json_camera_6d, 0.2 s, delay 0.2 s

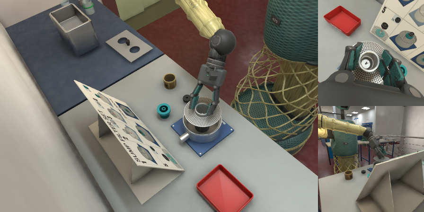R 154 4 895, -25 93 27, -85 -34 40, 55. Camera 875, -11 -61 -79
{"arm": {"position": [0.154, 0.004, 0.895], "rotation": [-0.463, 0.133, -0.876, -0.851, -0.344, 0.398], "gripper": 0.055}}

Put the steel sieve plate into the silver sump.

{"arm": {"position": [0.156, 0.013, 0.906], "rotation": [-0.463, 0.133, -0.876, -0.851, -0.343, 0.398], "gripper": 0.046}}
